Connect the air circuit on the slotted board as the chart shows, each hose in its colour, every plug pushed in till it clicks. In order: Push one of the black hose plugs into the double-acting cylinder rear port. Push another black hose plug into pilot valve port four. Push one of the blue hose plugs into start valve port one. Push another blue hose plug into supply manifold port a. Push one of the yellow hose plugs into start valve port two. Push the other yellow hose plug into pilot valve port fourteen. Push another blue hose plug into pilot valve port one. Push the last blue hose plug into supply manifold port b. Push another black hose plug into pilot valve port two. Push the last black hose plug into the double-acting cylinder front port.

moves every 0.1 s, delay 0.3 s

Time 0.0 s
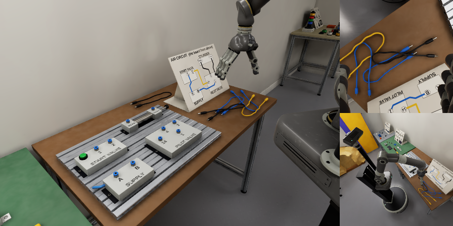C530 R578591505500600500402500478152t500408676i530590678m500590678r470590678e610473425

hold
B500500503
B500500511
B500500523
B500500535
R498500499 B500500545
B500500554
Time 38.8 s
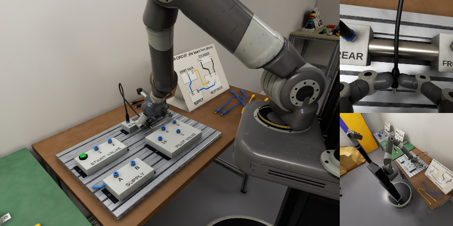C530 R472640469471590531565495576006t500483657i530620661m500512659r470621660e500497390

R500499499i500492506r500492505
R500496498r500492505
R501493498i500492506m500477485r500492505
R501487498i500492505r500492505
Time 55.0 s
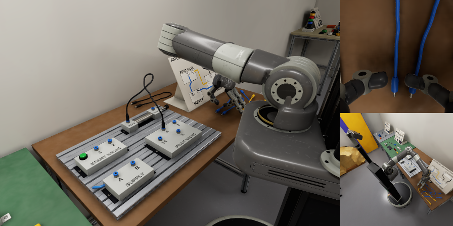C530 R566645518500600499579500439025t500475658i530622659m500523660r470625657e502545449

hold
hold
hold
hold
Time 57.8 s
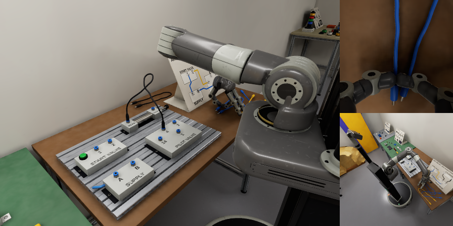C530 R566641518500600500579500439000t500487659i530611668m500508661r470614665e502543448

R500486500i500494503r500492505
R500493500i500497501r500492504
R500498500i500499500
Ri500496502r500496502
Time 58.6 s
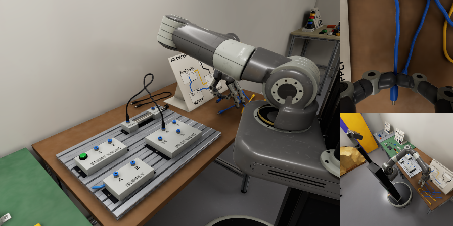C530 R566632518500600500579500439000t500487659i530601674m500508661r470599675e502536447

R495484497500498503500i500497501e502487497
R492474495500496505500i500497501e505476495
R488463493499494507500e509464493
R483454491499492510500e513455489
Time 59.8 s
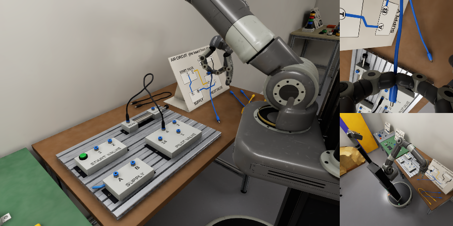C530 R543588508463593498588534465000t500487659i530594676m500508661r470595676e517494430

R460459490507489515500
R459459490508489515500
R459459491509489514500
R458460491510490514500t500516489
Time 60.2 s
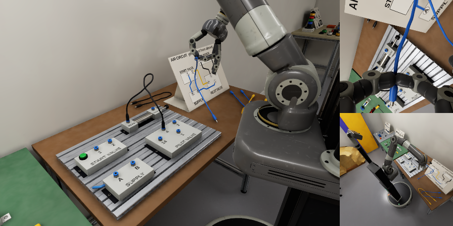C530 R522566503442581499581558487000t500487659i530594676m500508661r470595676e526481419

R457461491511490514500e515486478
R458461490512490514500e514489479
R458461490513491514500m500475483
R458461489514491514500
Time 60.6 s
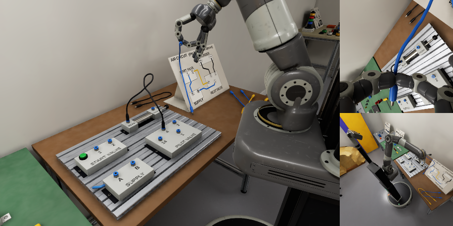C530 R506550499428570500570571507000t500487659i530594676m500508661r470595676e533473408

R458462488516490514500
R457464487517490514500
R458466485519491513500m500475482e512493482
R458468482521492513500e511494482
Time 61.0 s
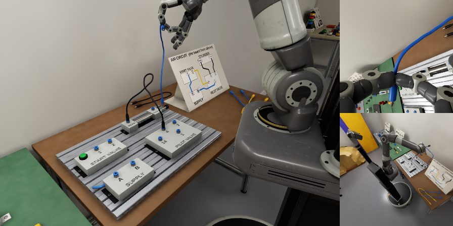C530 R484531494414551502548579537000t500487660i530594676m500507661r470595676e540468398

R460474479522491513500e512495484
R462480477523491513500t500517488e512496487
R465487475524492512500e511496488
R468496471524493511500e509497490
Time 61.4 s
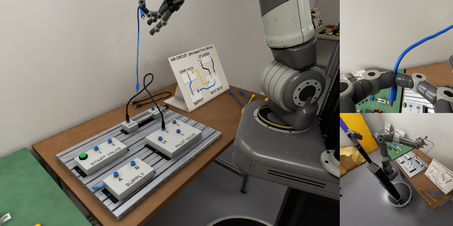C530 R467519486407536503529572563000t500487660i530594676m500507661r470595676e545466391

R471506468524493510500e505498493
R475516467524493509500e499500495
R479526467523494508500e490503496
R482536467522494506500e479507497
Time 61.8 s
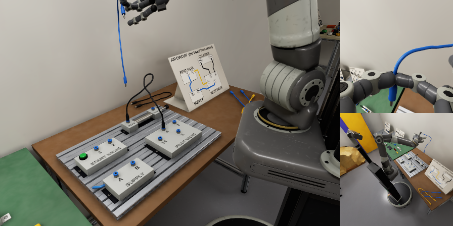C530 R453516474402519501510546588000t500487660i530594676m500507661r470595676e549464387

R486544470519495505500e467512498
R489549476515496504500e458518500
R492552481511497503500e454522503
R495554486508498502500e452526507
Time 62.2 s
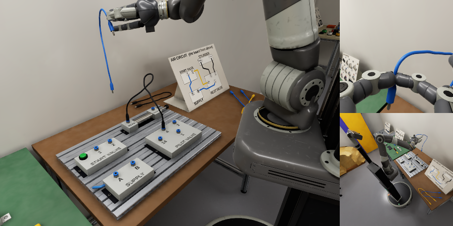C530 R444531460400509497499515599000t500487660i530594676m500507661r470595676e540467385

R496554489505499501500e454529509
R496552488503499500500e459530509
R496549483e465529505
R495546477e470528499
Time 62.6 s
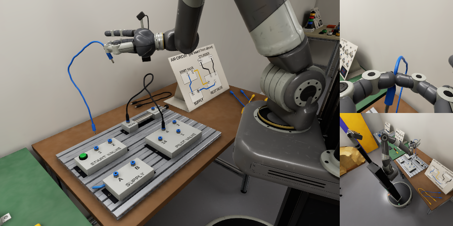C530 R441554453400507496496501600000t500487660i530594676m500507661r470595676e520479388

R493542470
R491539464
R489537461
R489537460
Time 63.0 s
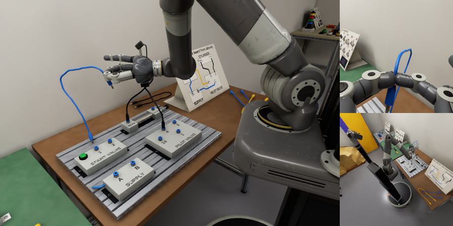C530 R439575443400507495495500600000t500487660i530594676m500507661r470595676e506491387

R489536463
R488534469
R487531476
R486529483
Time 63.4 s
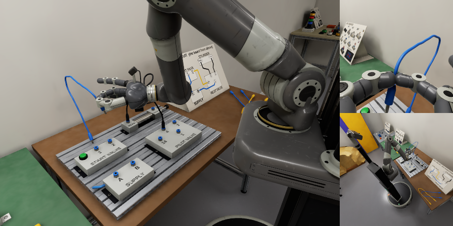C530 R434591426400507495495500600000t500487660i530594676m500507661r470595676e498501380

R486524490
R488518496e491518496
R492513499
R495508499
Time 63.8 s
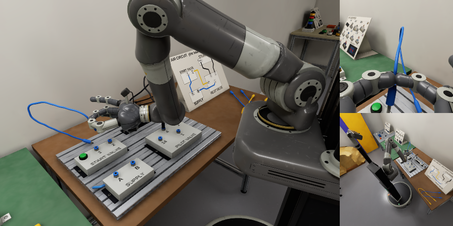C530 R427605418400507495495500600000t500487660i530594676m500507661r470595676e491512376

R497503500
hold
R500500500
hold
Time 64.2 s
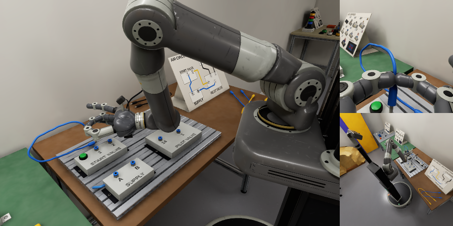C530 R425608417400507495495500600000t500487660i530594676m500507661r470595676e489516375

hold
hold
hold
hold
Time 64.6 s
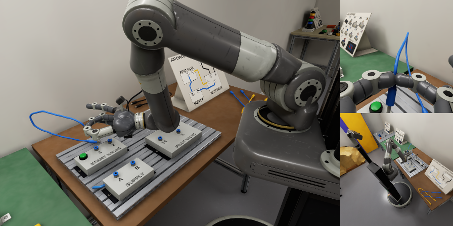C530 R425608417400507495495500600000t500487660i530594676m500507661r470595676e489516376

hold
hold
R500504502
R499509503
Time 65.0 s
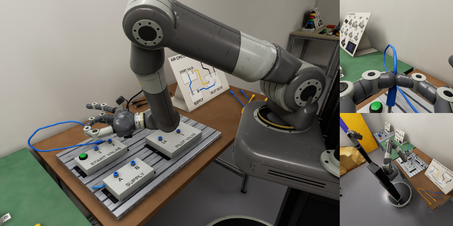C530 R425608417400507495495500600000t500487660i530594676m500507661r470595676e490516376

R499514505
R499517505
R498516504
R497512503
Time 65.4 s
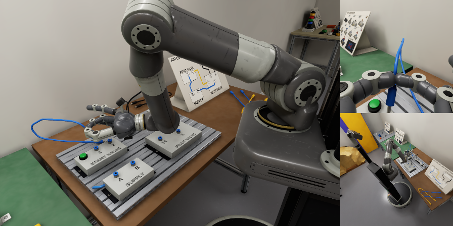C530 R424612419400507495495500600000t500487660i530594676m500507661r470595676e488520377

R496509501
R496507500
R497505500
R498503500
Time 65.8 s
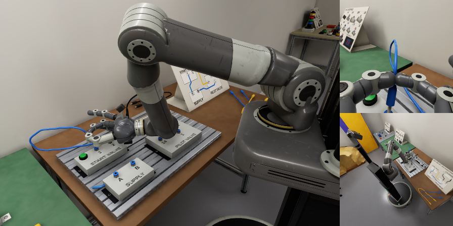C530 R423618420400507495495500600000t500487660i530594676m500507661r470595676e485526378

R501501499
R503500499
R505499499
R506498499
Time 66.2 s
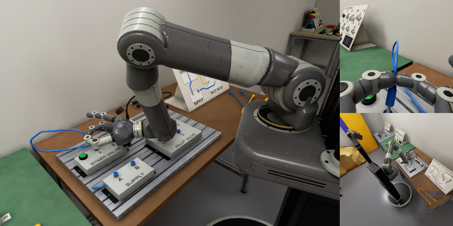C530 R422620420400507495495500600000t500487660i530594676m500507661r470595676e485527378

R507498499
R508498498
R508500498
R508501498
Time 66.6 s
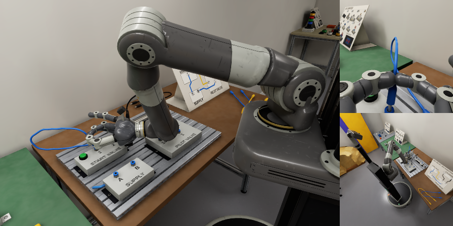C530 R425618419400507495495500600000t500487660i530594676m500507661r470595676e485526377

R508502498
R507502498
R505502499
R504502499
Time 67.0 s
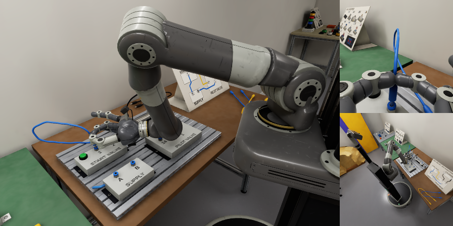C530 R428618418400507495495500600000t500487660i530594676m500507661r470595676e485527376

hold
R501502500
hold
hold
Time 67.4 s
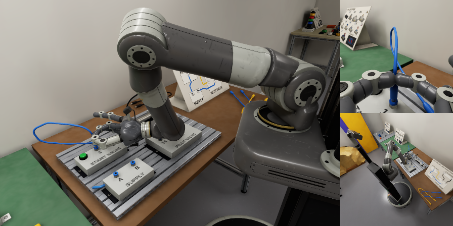C530 R429618418400507495495500600000t500487660i530594676m500507661r470595676e485527376

hold
R500502500
R500504500
R500506500
R500507500
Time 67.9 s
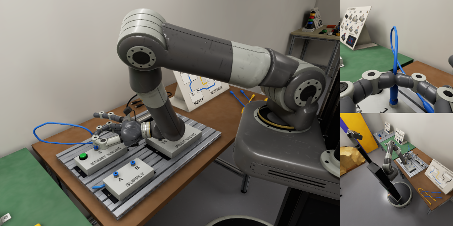C530 R430619418400507495495500600000t500487660i530594676m500507661r470595676e485528376

R501508500
R501509500
R501510500
R500510500
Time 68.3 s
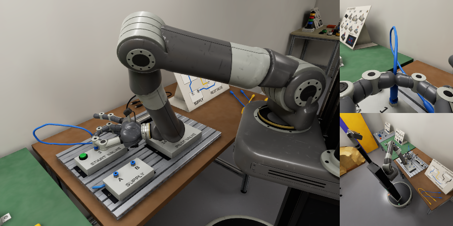C530 R429620418400506495495500600000t500487660i530594676m500507661r470595676e484530376

R500510499
R500510499500500499500
hold
Rt500516489i500501500m500477484
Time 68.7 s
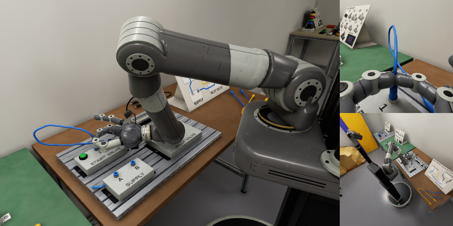C530 R429622418400506495495500600000t500487660i530594676m500507661r470595676e484532376

Rt500514491i500502499m500481487r500502499
Rt500511492i500505498m500484490r500504498
Rt500509494i500507496m500488493r500508496
Rt500507495i500510495m500491495r500510495
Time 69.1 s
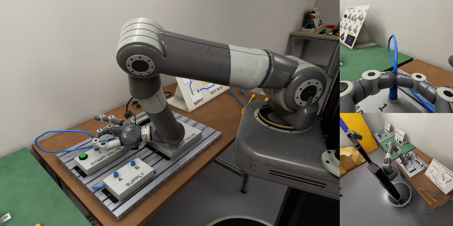C530 R429622418400505496496501600000t500487660i530595676m500507661r470595676e483532376

Rt500506496i500512493m500493496r500512494
Ri500511493r500511494
Ri500509494r500509494
Ri500507496
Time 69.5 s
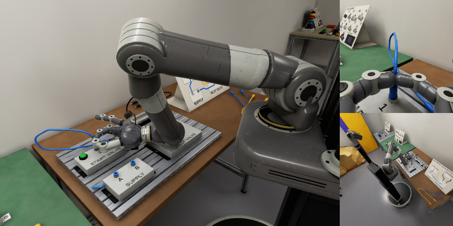C530 R429622418400505496496501600000t500487660i530603672m500507661r470604672e483532376

Rr500504497
Ri500502499
Ri500502498
Ri500503497
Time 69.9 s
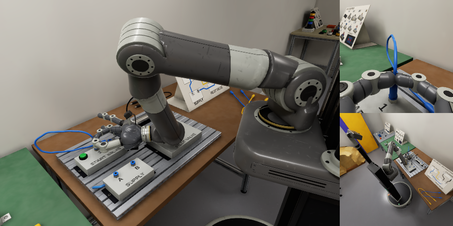C530 R429622418400505496496501600000t500487660i530615665m500507661r470614666e483532376

Ri500502498
Ri500499500
hold
Ri500499501
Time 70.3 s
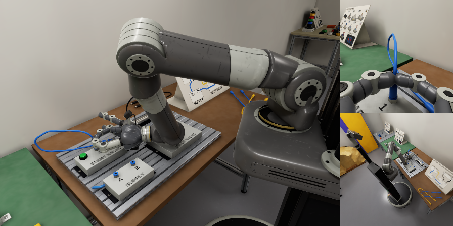C530 R429622418400505496496501600000t500487660i530618663m500507661r470616664e483532376

R499501500500500500500
hold
Rm500492496
Rt500507496i500498501m500491495r500499500
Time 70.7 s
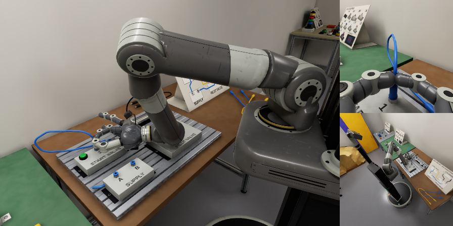C530 R429621418400505496496501600000t500487660i530617664m500507661r470616664e484531376

Rt500507495i500498502r500498501
R499500500500500500500t500508495i500497502m500490494r500498501
Ri500497502m500489494r500498502
R500502500t500509494i500498501m500488493r500497502
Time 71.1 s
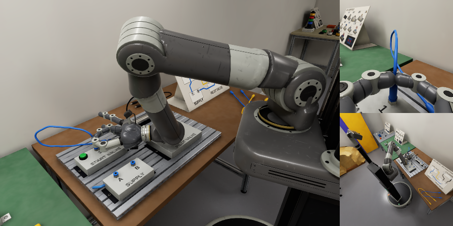C530 R429621418400505496496501600000t500487660i530615665m500507661r470614665e484531376

Ri500498501r500497502
R500500500t500510494i500498502m500487492r500497502
Ri500497502m500486492r500498502
Rt500511493i500497502m500486491r500497502
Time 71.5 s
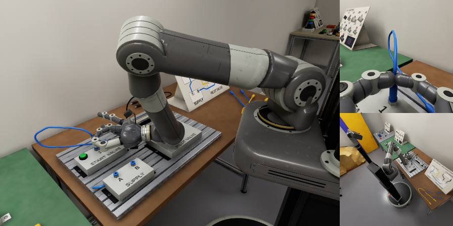C530 R429621418400505496496501600000t500487660i530612667m500507661r470611667e484531376

Rm500485491
R499502500
R500508500500500499500t500505495i500504497m500493494r500505497
R502512499501499498500t500495497i500511492m500507497r500512491
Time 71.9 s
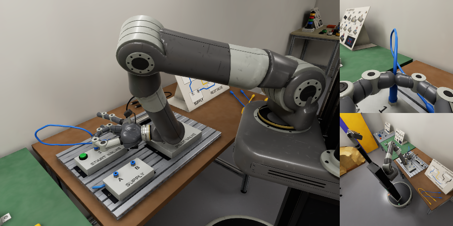C530 R429621418400505496496501600000t500487660i530609669m500507661r470608669e484531376

R502510498t500488499i500515489m500516499r500515489
R501507499t500487500m500518500r500512490
Rt500487501i500507494m500513501
Rt500488502m500505501
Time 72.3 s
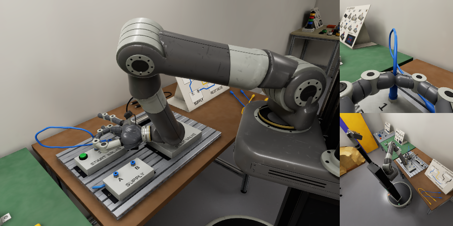C530 R429622419400505496496500600009t500483657i530621660m500515659r470620661e483532376

R501506496500500499500t500492501
Rt500499500i500503497
Rt500503499
hold
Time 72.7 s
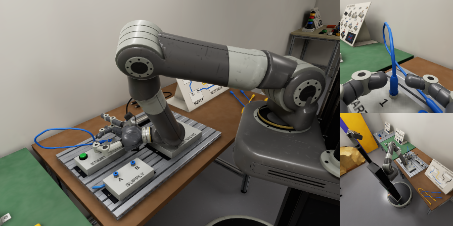C530 R429624418400507495495500600028t500472658i530622660m500523660r470624657e483533376

R499499500
R500498501
R502496501
R504495500
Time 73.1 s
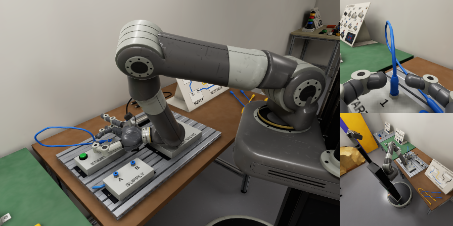C530 R429624418400507495495500600026t500474657i530622659m500523660r470624657e483533376

R508493500
R511491501
R514484501
R514478501500499499500
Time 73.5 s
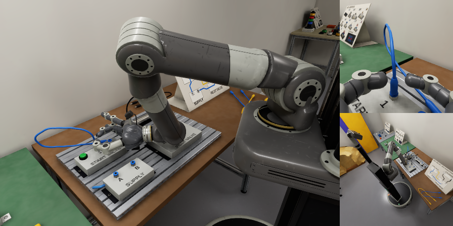C530 R432621418400507496496500600026t500474657i530622659m500523660r470624657e484531376

R512474501500499495500
R509473502499498490500e521452498
R505476503499497485500e527450487
R502481504499497480500e531455474
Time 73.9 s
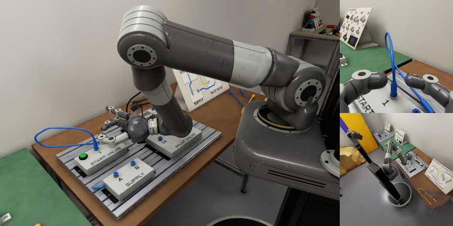C530 R437613418401510495495500600025t500474657i530622659m500523660r470624657e487521374

R499487506499497475500e531466463
R497490507499496473500e530472468
R495492508499496472500e528473483
R494492511500496472500e522478493
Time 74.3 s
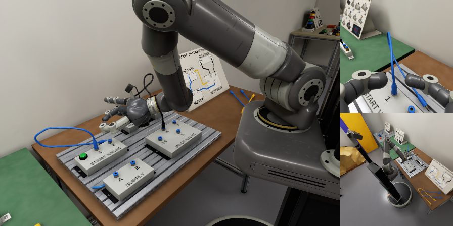C530 R439605420408538489490505599025t500474657i530622659m500523660r470624657e500502364

R493493512501496473500e514483503
R492495511501495473500
R491496512501494474500
R490498513501494474500
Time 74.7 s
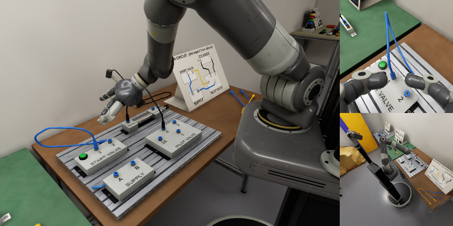C530 R436602424436575482487512598025t500474657i530622659m500523660r470624657e509493362

R490501514501493474500
R489505516501492474500e469532520
R488510517501491474500e467539526
R488517517501489476500e469542532
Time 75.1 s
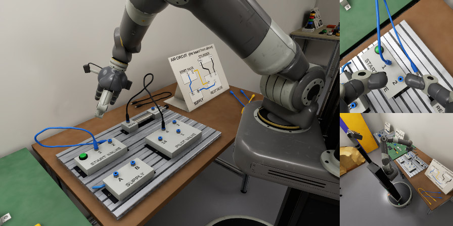C530 R434602430467592479483516597025t500474657i530622659m500523660r470624657e503498367

R490524516502489480500
R493530514502490484500
R495531510501491488500
R496528507501493493500
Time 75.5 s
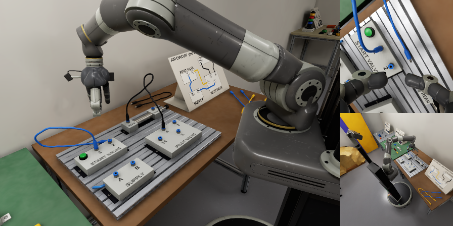C530 R429609437505598480475521595025t500474657i530622659m500523660r470624657e489515379

R498522503501496497500
R500514500
R501507499
hold
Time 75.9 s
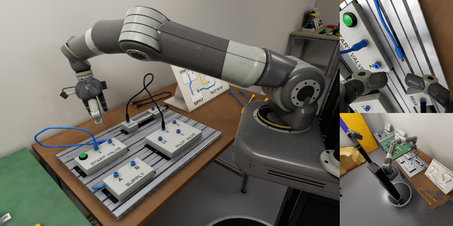C530 R428621441520596483469523592025t500474657i530622659m500523660r470624657e484528387

R500500500
hold
hold
R499501499499498501500
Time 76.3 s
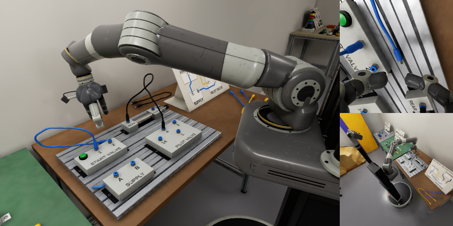C530 R428623441519597483468523592025t500474657i530622659m500523660r470624657e484529387

R498502498498496501500
R495504497497493502500
R492506495496488504500
R491508494495486505500
R490509493494485505500
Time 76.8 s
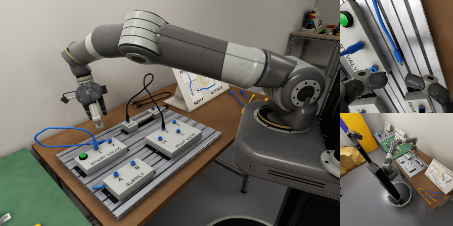C530 R427624440519596481462525589025t500474657i530622659m500523660r470624657e484529388

R490510493494484505500e497508509
R490510494494485505500
R492512492495487504500
R496516493496491503500
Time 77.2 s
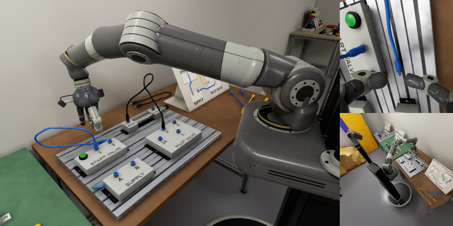C530 R423627437517596478443528577025t500474657i530622659m500523660r470624657e483531392

R499518494497495502500
R501516495
R502512496
R501508497
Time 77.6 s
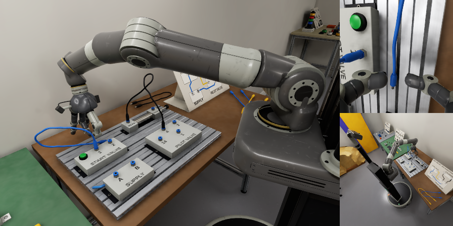C530 R420635433516595474429530563025t500474657i530622659m500523660r470624657e482535395

R501504499
R501502500
hold
hold
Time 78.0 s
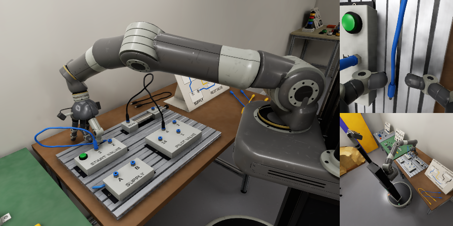C530 R421638432516595473428530563025t500474657i530622659m500523660r470624657e482536394

hold
R501500499
R502501499
R502501499
R501501500r500498502
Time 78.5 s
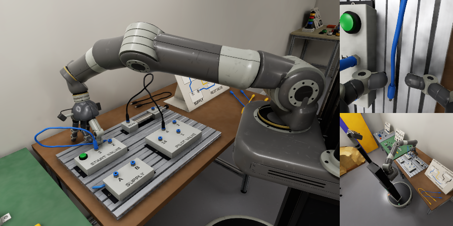C530 R421639432516595473429530563025t500474657i530622659m500523660r470625657e482536393

hold
Rt500500501
hold
Rt500504501i500502498m500496500r500500501
Rt500505500m500495500
Rm500495500
Rt500504500m500495500
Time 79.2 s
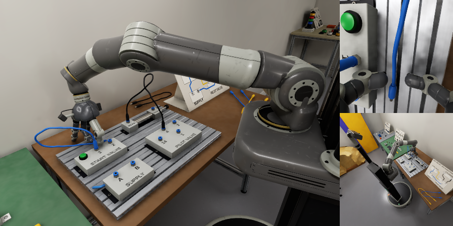C530 R421639432516595474428529563025t500475658i530622659m500523660r470624657e482536393

Rm500495500r500500499
Rt500503500m500495500
Rt500504500m500495500
Rt500504500m500495500
